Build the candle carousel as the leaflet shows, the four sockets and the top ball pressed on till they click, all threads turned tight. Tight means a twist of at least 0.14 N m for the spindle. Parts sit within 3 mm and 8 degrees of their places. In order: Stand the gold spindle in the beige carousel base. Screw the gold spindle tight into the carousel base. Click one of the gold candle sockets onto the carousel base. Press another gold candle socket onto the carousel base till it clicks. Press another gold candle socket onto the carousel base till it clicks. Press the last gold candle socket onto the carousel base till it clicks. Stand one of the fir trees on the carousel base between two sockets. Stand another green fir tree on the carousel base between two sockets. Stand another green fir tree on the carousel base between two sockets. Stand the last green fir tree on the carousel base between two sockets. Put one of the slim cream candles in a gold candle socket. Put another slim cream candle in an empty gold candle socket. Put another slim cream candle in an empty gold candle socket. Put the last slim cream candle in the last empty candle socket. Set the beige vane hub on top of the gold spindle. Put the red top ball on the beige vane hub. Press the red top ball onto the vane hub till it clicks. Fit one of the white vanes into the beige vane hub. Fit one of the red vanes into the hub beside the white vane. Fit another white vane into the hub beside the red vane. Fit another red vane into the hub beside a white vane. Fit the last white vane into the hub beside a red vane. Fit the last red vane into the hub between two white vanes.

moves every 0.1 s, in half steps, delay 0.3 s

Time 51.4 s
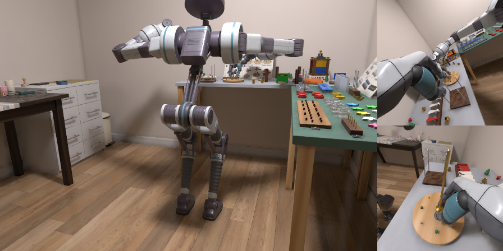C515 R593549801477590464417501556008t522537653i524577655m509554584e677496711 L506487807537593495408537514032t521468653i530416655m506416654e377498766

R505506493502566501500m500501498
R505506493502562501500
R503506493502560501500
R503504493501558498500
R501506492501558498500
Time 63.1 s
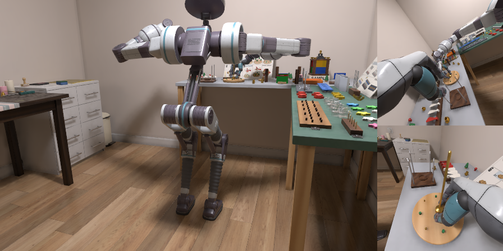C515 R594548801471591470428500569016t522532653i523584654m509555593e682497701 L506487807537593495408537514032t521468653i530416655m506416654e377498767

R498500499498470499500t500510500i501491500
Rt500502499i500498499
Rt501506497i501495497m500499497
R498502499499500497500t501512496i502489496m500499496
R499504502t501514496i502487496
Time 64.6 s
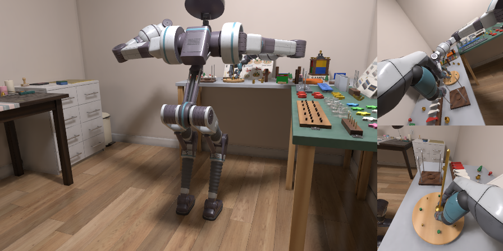C515 R594549801473591467424501565008t522537653i524577654m509554582e681498704 L506487807537593495408538514032t521468653i530416655m506416654e377498766

R503506493502562501500
R501508492501558498500e510496463
R500508494501558498500e506522472
R500508494500560500500e503546480
R499508491500566500500e497568492
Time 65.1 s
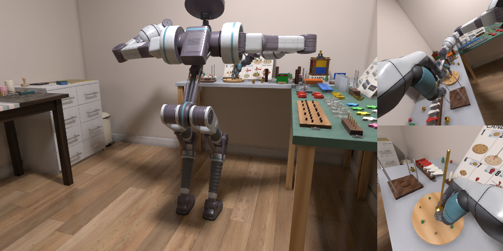C515 R594549800459591490478501598008t522537653i524577654m509556579e687491686 L506487807537593495408537514032t521468653i530416655m506416654e377498766

R499508491501572498500e489576513
R497508492499580497500e482566540
R495508492499590497500e473550577
R494506493501586498500e466536594
R495506496501566496500e467526586
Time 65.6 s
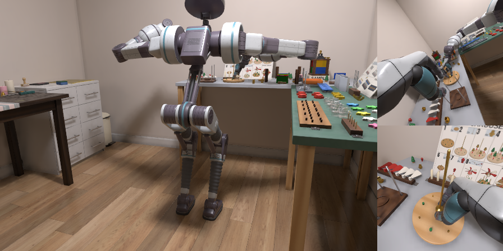C515 R594549800460591513532501595008t522538652i524577654m509556579e687502682 L506487807537593495408537514032t521468653i530416655m506416654e377498766

R497506497499540497500
hold
R500506500499506497500
hold
hold
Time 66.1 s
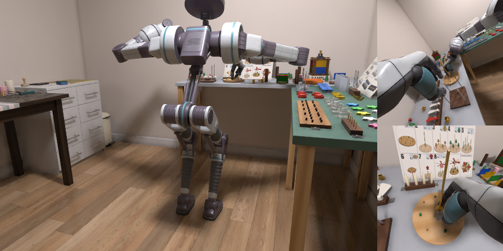C515 R594549799474590535581500559008t521538653i524577654m509556579e681510699 L506487807537593495408537514032t521468653i530416655m506416654e377498767

R500506500498500499500e501490503
Re505470504
Re504458506
Re504454506
Re504452506
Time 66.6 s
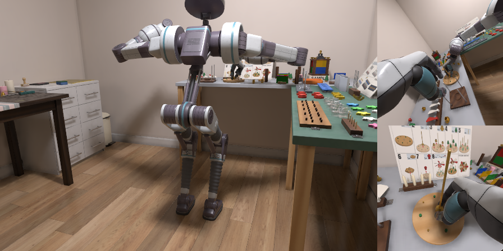C515 R594549799476590535582500557008t522538653i524577654m509556579e680510701 L506487807537593495408537514032t521468653i530416655m506416654e377498766

Rt502514496e504450506
Re502452507
Re499450508
hold
hold
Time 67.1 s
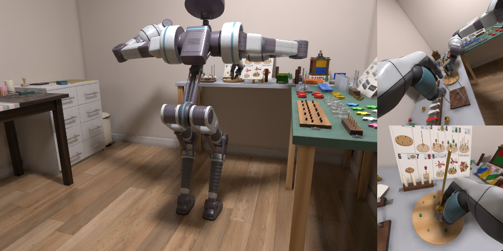C515 R594549799476590535582500557008t522538652i524577654m509556579e681498702 L506487807537593495408537514032t521468653i530416655m506416654e377498766

hold
Rt502513497
R500504500t501506499i501494499
R500502500500498500500t499500500i500501500
R500500500t500499500
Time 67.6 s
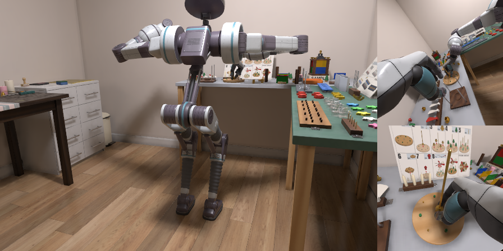C515 R594549799476591535582500557008t522538652i524577654m509556579e681491703 L506487807537593495408537514032t521468653i530416655m506416654e377498766

R502498501
R502496501t500499500i500501500
R500496500500496500500t500499500e502492494
R502496501500484500500t500499500i500502500e509488478
R503498503500466500500
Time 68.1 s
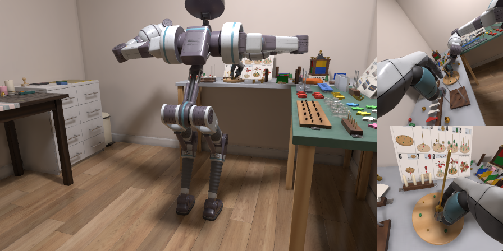C515 R594548799476591534581500558012t522535653i524579654m509556579e681491703 L506487807537593495408537514032t521468653i530416655m506416654e377498766

R505502504499442502500m500500501
R507502505499422502500m500499503e529488408
R509500505501418503500t500499500i500501500m500499507e523482419
R504496506501426503500i499502500m500500507e514472447
R502498507500434504500t499498500m499500507
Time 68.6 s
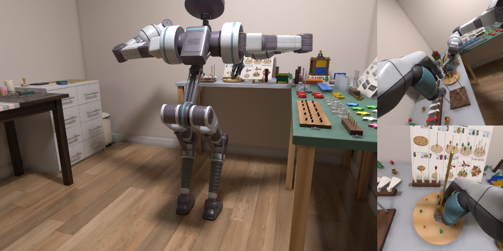C515 R594548799467591525561500579014t522534653i523581654m509556579e685490695 L506487807537593495408537514032t521468653i530416655m506416654e377498766

R501496509500438504500m500500503e502476490
R503498508501442503500m500500503e500482500
R503498508501446503500m500500503
R502500507501446503500
R497502507499442502500m500500502e495540530
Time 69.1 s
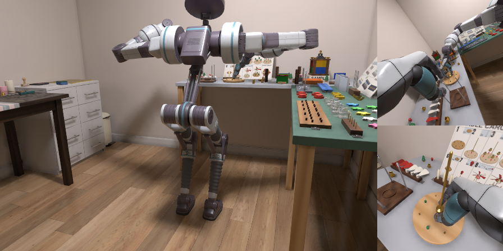C515 R594548800459591501503501600016t521533653i523583654m509555588e688484684 L506487807537593495408537514032t521468653i530416655m506416654e377498766

R496500509499440502500m500500502e488568543
R495502507499436502500e483578551
R495498507499426504500e472560573
R492502503497414501500e460544598
R489498506499406502500
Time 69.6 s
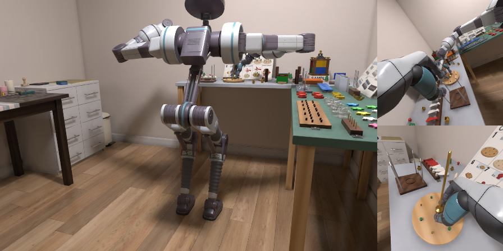C515 R594548801463591481455501589016t521532653i523583654m509555592e686490690 L506487807537593495408537514032t521468653i530416655m506416654e377498767

R487500506497406501500t500501500e439516620
R490500505497424501500t500504500i500496500e444506601
R492498503498446499500t500508500i501493500e458500572
R498500499498472499500t500503501i501491501
Rt500502499i500500499
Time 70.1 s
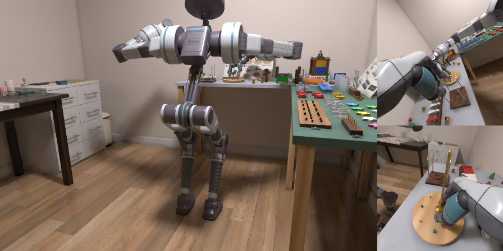C515 R593548801485591461406499534016t521533653i523583654m509555592e676500713 L506487807537593495408537514032t521468653i530416655m506416654e377498766

R500502500t501508497i501496497m500499497
Rt501510497i501494497m500499496
R500504500t500504499i500498499
R498506499500502500500t500505499i500496500m500500496
R500508500500516500500m500500496
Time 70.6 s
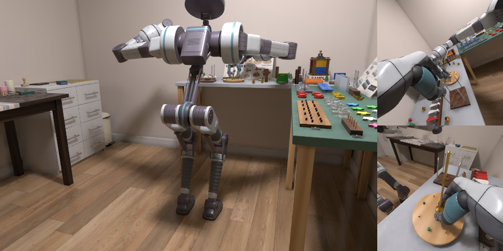C515 R593548801492591459402500518010t521536653i524579654m509554591e671501722 L506487807537593495408537514032t521468653i530416655m506416654e377498767

R503508499498534499500t501507499i501495499m500500496
R508508497500564500500t501510498i501494498m500500496e544496423
R508508495501586498500t501511498i501492498m500500496e559484390
R510506491502596501500t501513497i501491497m500500496e559478379
R508506490502592501500t501514496i502488496m500501497e550476386
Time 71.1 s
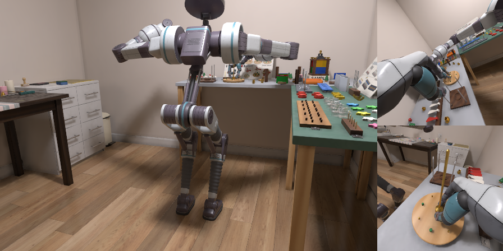C515 R593549801486590459406501533009t522536653i524578654m509554585e673501719 L506487807537593495408537514032t521468653i530416655m506416654e377498766

R505506491503582503500i502487496m500501498e537474403
R503506493504572501500m500501498
R503506493502564501500
R500506494502560501500
R498506493502560501500e511500461
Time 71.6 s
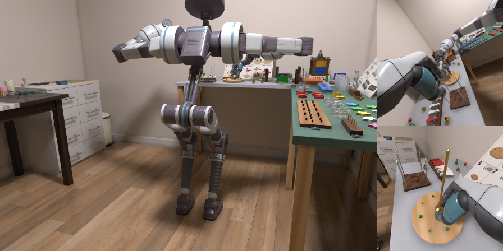C515 R594549801463591480454501589008t522538652i524578654m509555580e685495693 L506487807537593495408537514032t521468653i530416655m506416654e377498766

R498506493503560499500e504534474
R498506493501560498500e499560485
R498508493501564498500e497562497
R497508492501572498500e490550520
R494506493503580499500e485538546
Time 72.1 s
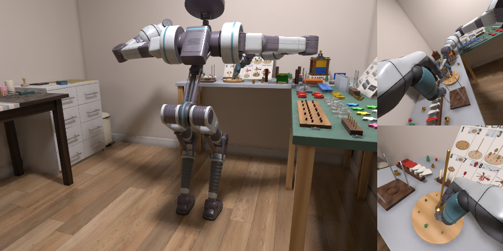C515 R594549800458591502506501600008t522538652i524579654m509555578e688493682 L506487807537593495408537514032t521468653i530416655m506416654e377498766

R494506493503588499500e473536577
R493506495501590498500e462534605
R493506497499574497500e460516605
R494506498500552496500e465502585
R498504499500526496500
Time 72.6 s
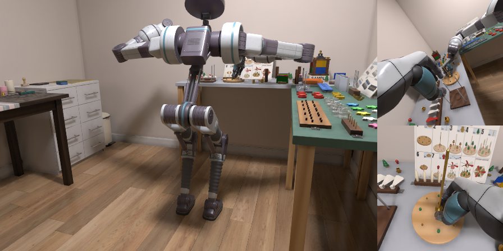C515 R594549799468590528567501574008t522538652i524579654m509555578e685505689 L506487807537593495408537514032t521468653i530416655m506416654e377498767

R499506502499510497500
hold
hold
hold
Re500478506
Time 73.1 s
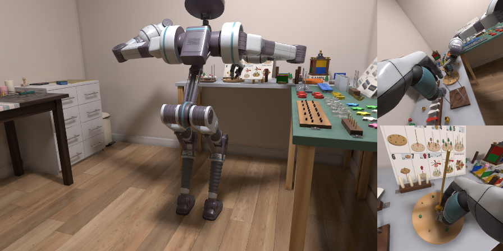C515 R594549799478591536586501550008t521538652i524579654m509555578e679507704 L506487807537593495408537514032t521468653i530416655m506416654e377498767

Re504460506
Re501452509
Re501450509
Re498450510
Re499452508
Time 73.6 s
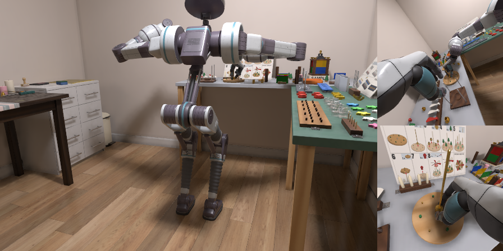C515 R594549799478591536586500550008t521538652i524579654m509555578e679502705 L506487807537593495408537514032t521468653i530416655m506416654e377498766

Re496452509
Re497456507
hold
hold
hold
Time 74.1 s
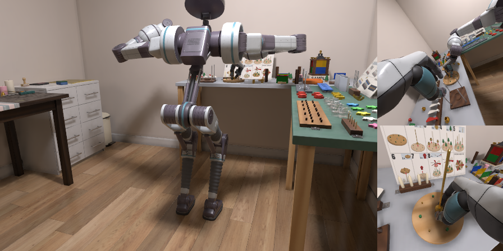C515 R594549799478591536587500550008t521538652i524579654m509555578e680490707 L506487807537593495408537514032t521468653i530416655m506416654e377498767

hold
R501504503t501508498i501491498
R502502501t500502500i500498500
R502500501501498498500t500499500i500501500
R499498502
R499496502i500501500
R500496500500496500500t500500499
R502496501500484500500
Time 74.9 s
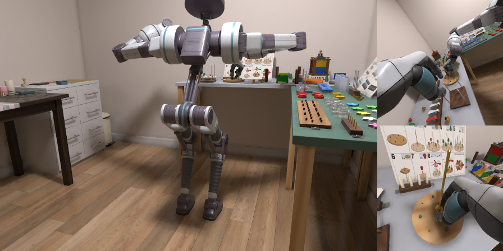C515 R594549799479591536586500551010t522537653i523580654m509555578e679486707 L506487807537593495408537514032t521468653i530416655m506416654e377498766

R503498503502466501500e522494448
R507500505501440503500
R507500505499418502500e540492391
R509500505499414502500t500501501e530488404
R506498507501422503500e520486431
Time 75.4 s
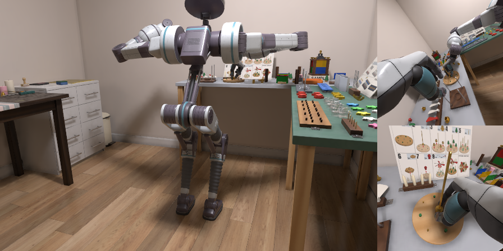C515 R594548799475591533580500560012t521535652i523581654m509555578e681486703 L506487807537593494408537514032t521468653i530416655m506416654e377498766

R503498508500430504500e513482456
R502496507502436505500e504472478
R502498507502444505500i500499499
R502496507501448503500
R502500505499448502500
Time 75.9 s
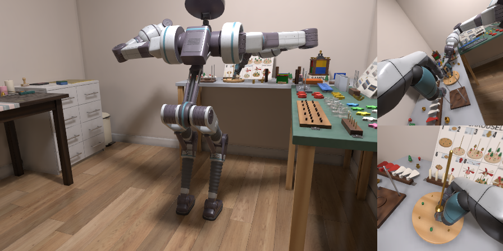C515 R594549800460591509524501597012t521536653i523581654m509555578e687482685 L506487807537593495408537514032t521468653i530416655m506416654e377498766

R500498506499446502500t500500499e495528524
R497500507501446503500i500499500e496552526
R498500506501446503500
R498502506499440502500
R493498508497426501500
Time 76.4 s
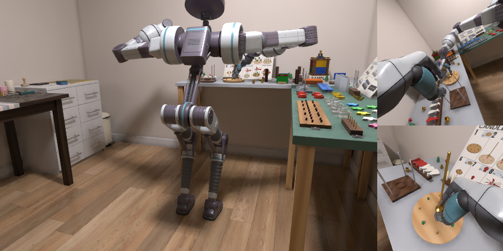C515 R594548800460591490477501597012t521536653i523581654m509555578e687481687 L506487807537593495408537514032t521468653i530416655m506416654e377498767

R491502507497416501500e460536598
R489502506497406501500e448528615
R490500505499406502500t500499501i500501501m500499514e440518618
R490500503497424501500t501505500i501495499m500499512e445512599
R495498502498450499500t501512498i502489497m500500505e459504568
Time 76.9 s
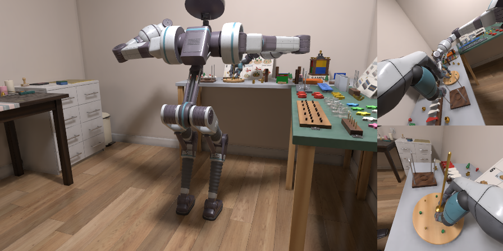C515 R594548801472591469426500568012t521536652i523581654m509555578e682492702 L506487807537593495408537514032t521468653i530416655m506416654e377498767

R498500499497474497500t501515496i502487496m500500496
Ri502488497m500500496
Rt501508498i501493498m500500496
R500502500t501503500i500496500m500500496
R500504500500500500500
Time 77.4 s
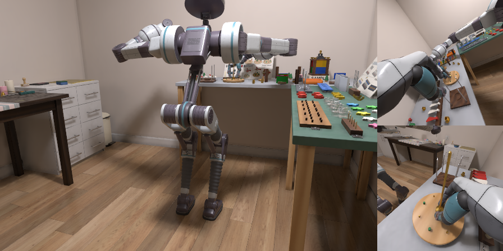C515 R593548801492591459402499518008t521537652i524578653m509554587e671495722 L506487807537593495408537514032t521468653i530416655m506416654e377498766

R500508500500504500500m500500496
R503508499500518500500t502507499i501494499m500501497
R505508498500538500500t501509498i501493498e530496454
R508508497500566500500t501511498i501492498m500501499e549490418
R509508493500586500500t501511497i501490497e560484388
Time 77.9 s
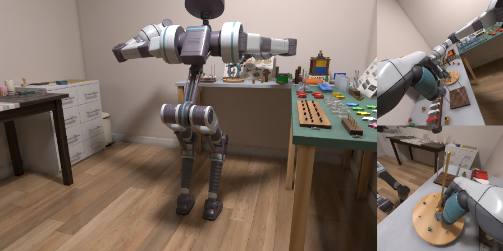C515 R593548801492591458402500518009t521537653i523578654m509554581e671495722 L506487807537593495408537514032t521468653i530416655m506416654e377498766

R510506491502594501500t501513497i501488497e556480382
R509506493502590501500t501514496i502486496e547474389
R507506494502578501500e532472411
R505506493502566501500e521468433
R505506493502560501500e517468444
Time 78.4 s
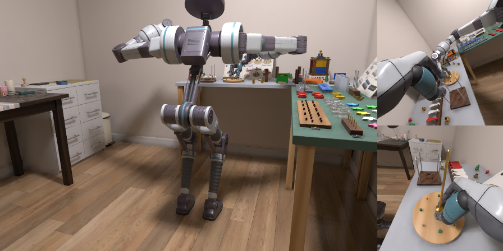C515 R594549801472591468427501568008t522538653i523578654m509556579e681491703 L506487807537593495408537514032t521468653i530416655m506416654e377498766

R505506493502558501500e513472454
R503506493502554501500e510486463
R501506492501554498500e506520472
R500506494501554498500e506548479
R500508494501558498500e506562485
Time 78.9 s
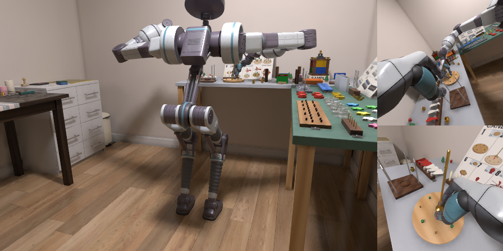C515 R594549800459591490478501597008t522539652i524578654m509556579e687483687 L506487807537593494408537514032t521468653i530416655m506416654e377499767

R499508491500564500500e499558502
R498508493501572498500e492538527
R497506492501580498500e483528556
R495506492501590498500
R494506493501586498500e464522606
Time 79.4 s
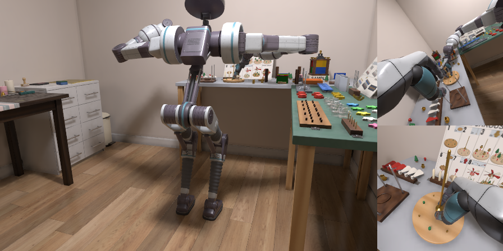C515 R594549800459591510527501596007t522539652i524579655m509556579e688493683 L506487807537593495408537514032t521468653i530416655m506416654e377498766

R495506496500568496500e461514601
R496506499500544496500
hold
R501506498
R503506499498502499500
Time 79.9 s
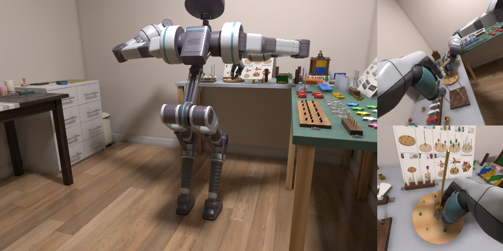C515 R594549799475590535582501558008t522538652i524578654m509556579e682498701 L506487807537593494408537514032t521468653i530416655m506416654e377498767

hold
hold
R500506500e501490503
Re500470506
Re499456508
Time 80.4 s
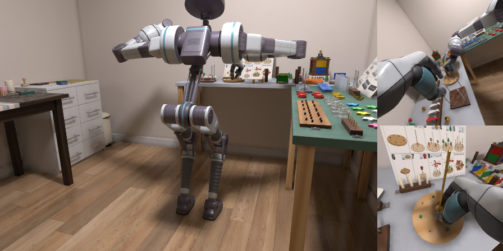C515 R594549799478591537587500550008t521539652i524578654m509556579e680499706 L506487807537593495408537514032t521468653i530416655m506416654e377498766

Re496452509
Re500450506
Rt503513497e497450507
Re495450509
Re495448509
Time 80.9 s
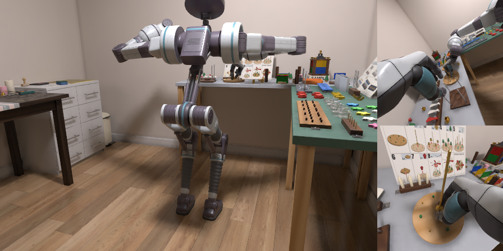C515 R594549799479591537587500550008t521539652i524578654m509556579e680491707 L506487807537593495408537514032t521468653i530416655m506416654e377498766

Re492460510
hold
hold
hold
R502504501t501506498i501493498
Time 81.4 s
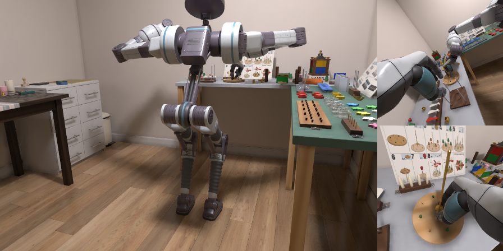C515 R594549799479591537587500550008t522538653i524578654m509556579e679479708 L506487807537593495408537514032t521468653i530416655m506416654e377498767

R502502501t499500500i500500501
R500500500500498500500t500499500i500501500
R500498500
R500496500t500499500i500501499
R502496501500496500500
R502496501500482500500t500498500i499503500
R504498501500466500500e522498448
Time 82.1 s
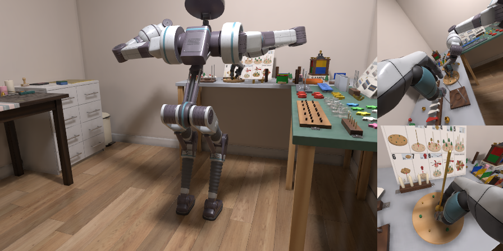C515 R594549799478591536586500551011t522536653i524580655m509556579e679478708 L506487807537593495408537514032t521468653i530416655m506416654e377498767

R505500504500440500500i500501500
R506500507501418503500t500499500i500501500m500499505e535496398
R507502505501416503500t500499500m500500507e533494403
R507496505501424503500t500498500m500500507e520488431
R503496508501430503500m499500507e509484459 Le502502501
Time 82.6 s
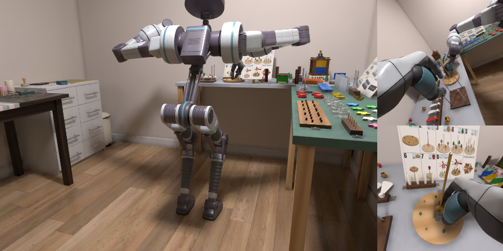C515 R594548799471591529572500570014t522534653i523583654m509556579e682478699 L506487807537593495408537514032t521468653i530416655m506416654e377497766

R502496507500438504500m499500503e501474481 Le502502501
R502498507502448505500m500500503e494464498
R502500505501452503500m500500503 Le498496499
R502498507501454503500e494496515
R499496508501452503500m500500502e500534517
